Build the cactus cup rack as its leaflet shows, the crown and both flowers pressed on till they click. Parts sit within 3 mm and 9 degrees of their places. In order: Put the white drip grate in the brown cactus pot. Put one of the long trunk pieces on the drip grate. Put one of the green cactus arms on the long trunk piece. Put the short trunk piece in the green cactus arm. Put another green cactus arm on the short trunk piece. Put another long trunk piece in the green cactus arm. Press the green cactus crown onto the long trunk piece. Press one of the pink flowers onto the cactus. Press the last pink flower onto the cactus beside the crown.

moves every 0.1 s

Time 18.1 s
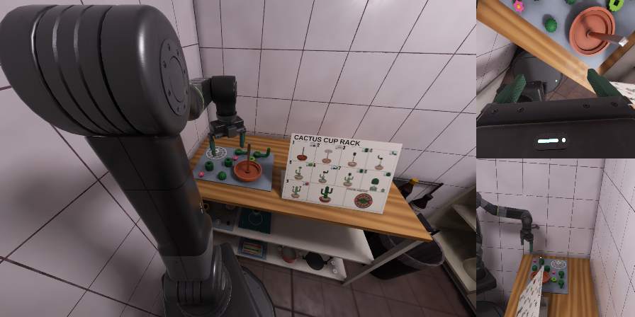C540 R490597376500600500589500545110e473510290

hold
R500498500
R500493499e500494500
R499487499e500486500
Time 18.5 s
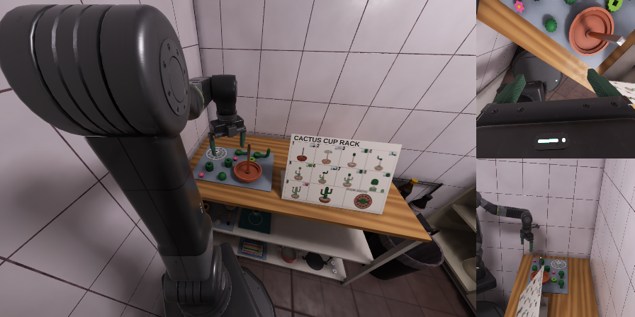C540 R490596376500600500589500545110e473511289

R499482499e500481500
R500477500e500480499
R500475500e500480499
R499476499e500480499
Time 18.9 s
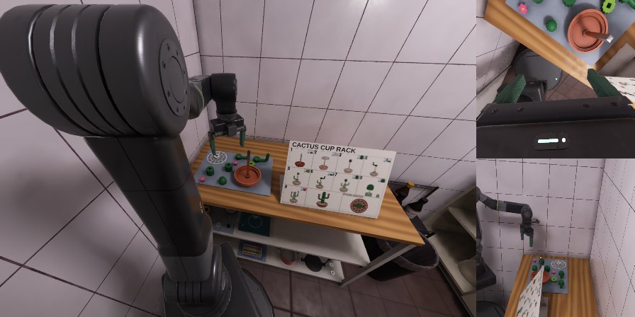C540 R490595376500600500589500545110e473511289

R499478499e500480499
R500481500e500480500
R500481500e500480501
R500480500e500480500
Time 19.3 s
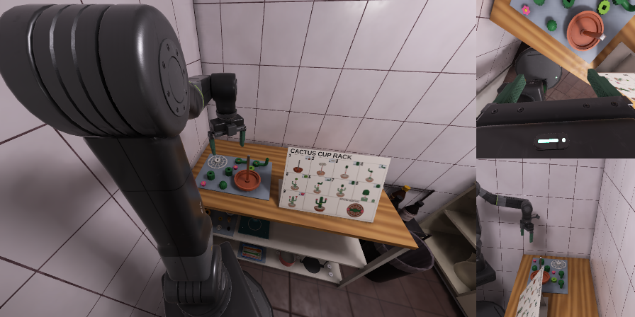C540 R489595376500600500589500545110e473511289

R500479499e500480500
R500480499e500480500
R499481499e500480500
R499481500e500480500
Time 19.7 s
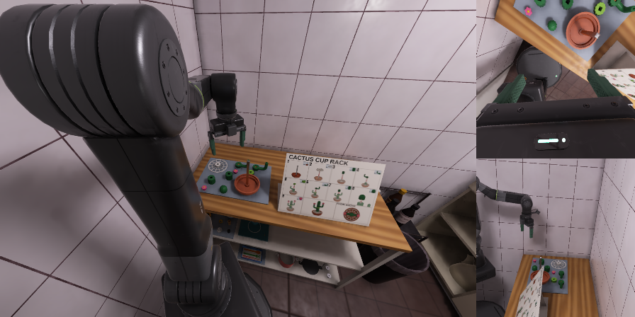C540 R489595376500600500589500545110e473511289

R500480500e500480500
R500480499e500480500
R499481499e500480500
R499484500e500480501
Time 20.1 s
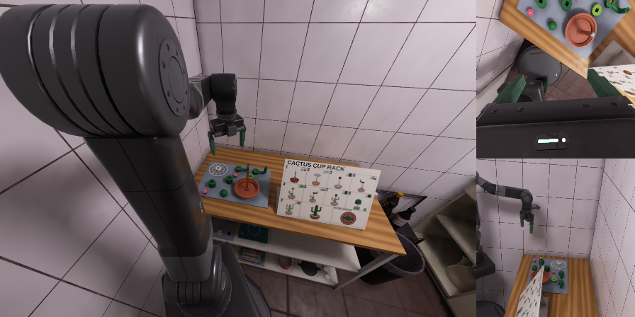C540 R489595376500600500589500545110e473511289

R500490500e500485502
hold
hold
hold
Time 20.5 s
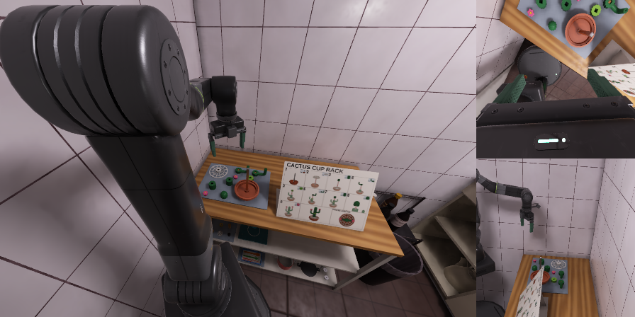C540 R490597376500600500589500545110e473510290

hold
hold
R502504507499504499500
R506508515498508499500
R509512524496512499500
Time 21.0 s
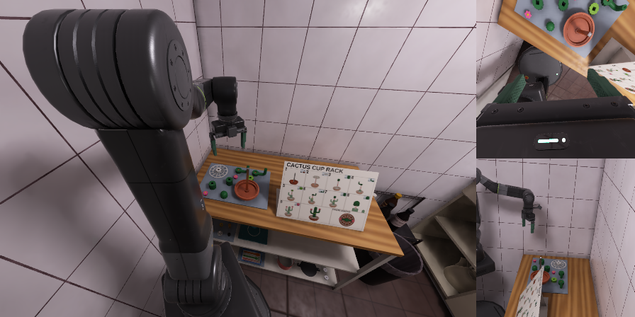C540 R491598380501600498592500540110e474510295

R511515530495515498460
R512518533495516498460
R513518534495517498460
R513518534494518499500
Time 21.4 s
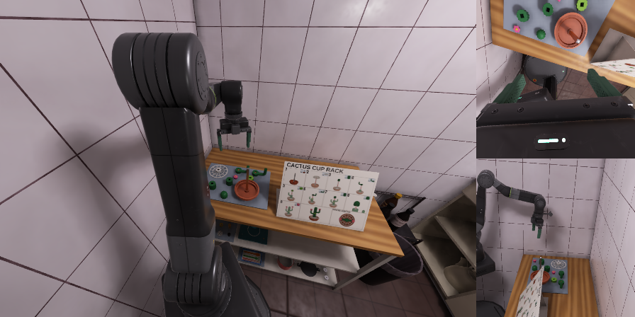C540 R496606394502599490599500517104e475515315

R513518533494518500460
R512516531495516500472
R510514527496514500500
R507510520497511500500
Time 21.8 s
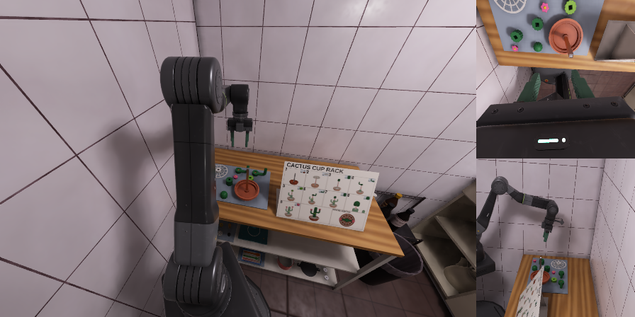C540 R501613407499598482600500494054e478525335

R505507513498507500500
hold
R500500500
hold
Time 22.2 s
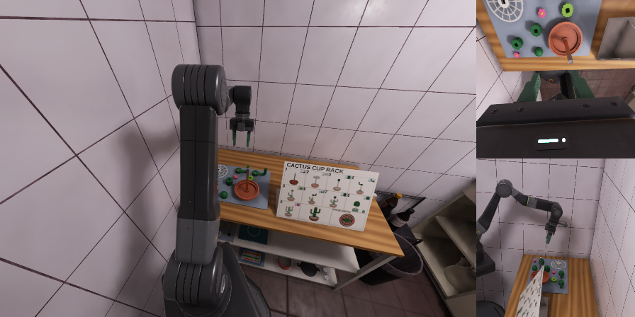C540 R503616412497598479599500485054e479528340

hold
hold
hold
R499498498
R499497497
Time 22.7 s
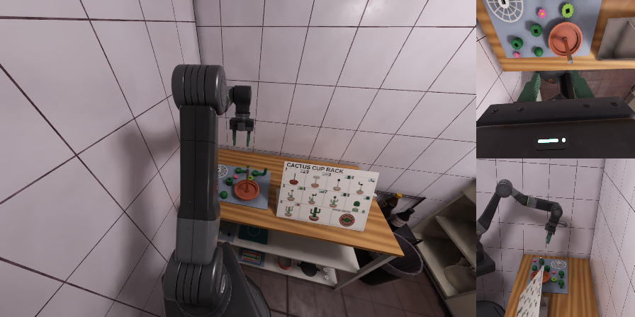C540 R503616412497598479599500485054e479528340

R499498497
hold
hold
R494502504498504500500
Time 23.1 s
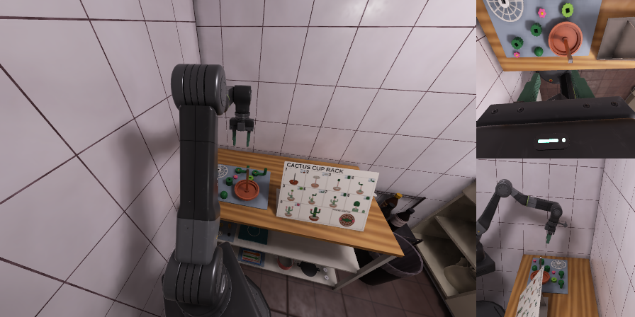C540 R503615412497598479599500485054e479528340

R488508511496507501500
R483519516494510501500
R480529517493513502500
R478535517492515503500
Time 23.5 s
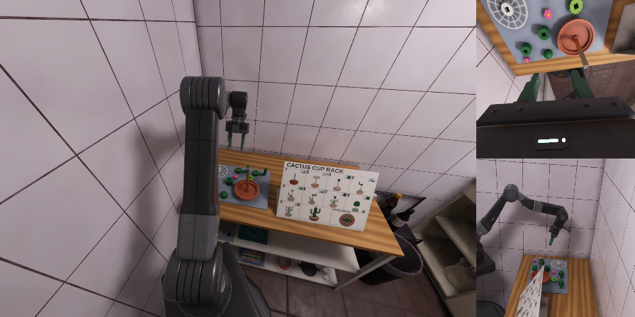C540 R495626419490595470595500468054e479536350

R477538517491516504500
R476539518492516504500
R476539518492516504500
R476538517492517505500
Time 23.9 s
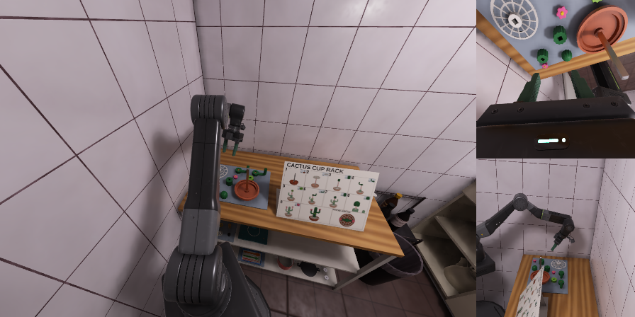C540 R484643428476589462584499445054e478551365

R476539517493517506500
R476538518494516507500
R475538519494516507500
R474537520494517507500
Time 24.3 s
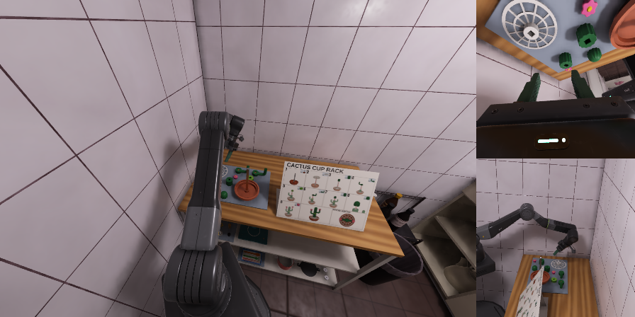C540 R473661436458582461568499426054e479569376

R473536520494517508500
R478535516496515508500
R484534512497513507500
R491526507498510505500
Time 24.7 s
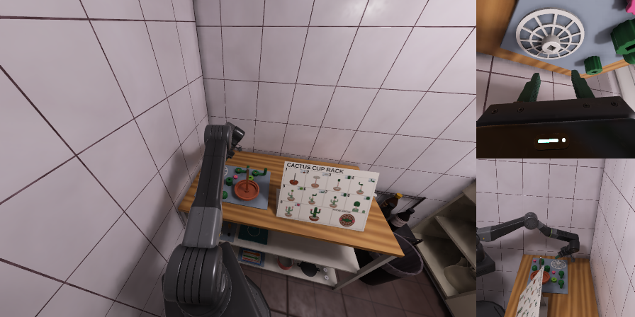C540 R465677443442574465551499414054e480586383

R496518503499507503500
R498508500500504502500
hold
hold
hold
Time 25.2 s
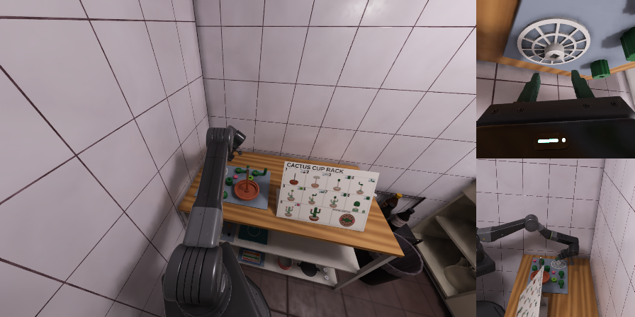C540 R464680443438572468546500411054e481589384

R500510499
R500520498
R499521498
R499514498
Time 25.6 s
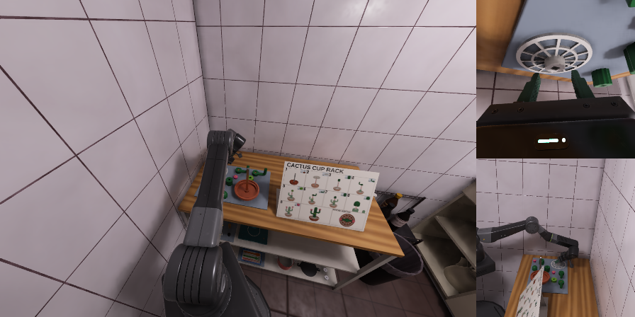C540 R464687443439572468546500411054e481594385

R500508498
R500503499501500500460
R500501500501500500460
R500500499500500500460
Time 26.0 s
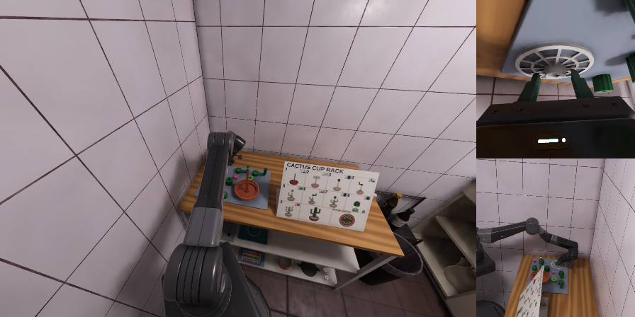C540 R464690443438572468547501412044e481596385

R500500499500500500460
R499500499500500499490
R499500499500500499490
R499500499500500500490
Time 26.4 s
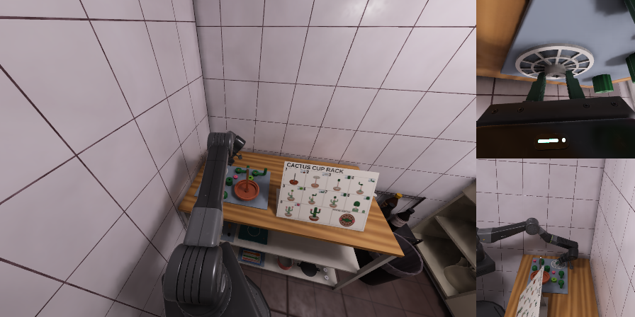C540 R464690443439572468547500412035e481596385

hold
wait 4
R501490496
R503479493
R508468489
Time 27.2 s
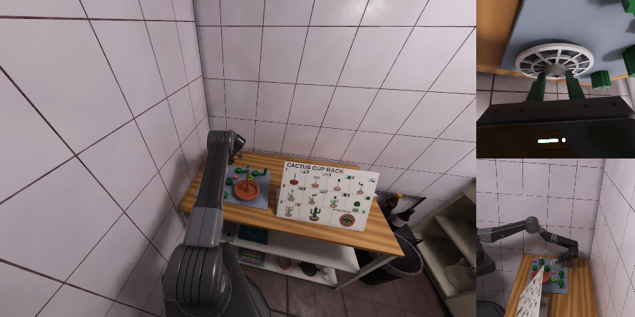C540 R465686442439572468547500411035e481591384

R513463485
R517459481
R519459479
R520459478
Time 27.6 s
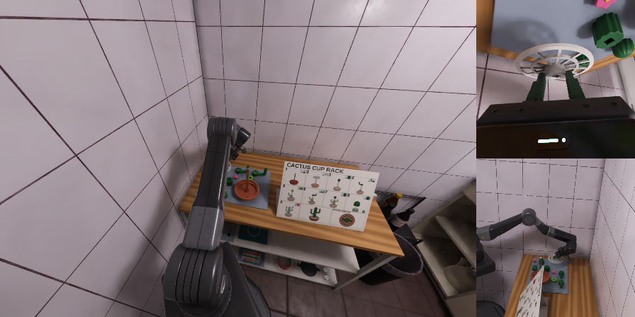C540 R472669435439572468546501411035e485574378

R520459478499499500500
R520460478
R521461478
R522461477
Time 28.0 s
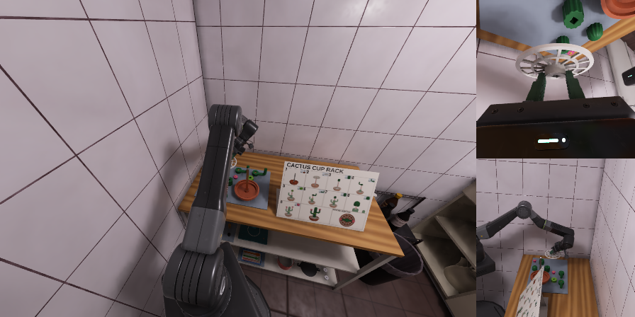C540 R481651425439572468547500412035e489559369

R523462477
R525466475500499500500
R529471472
R532479469
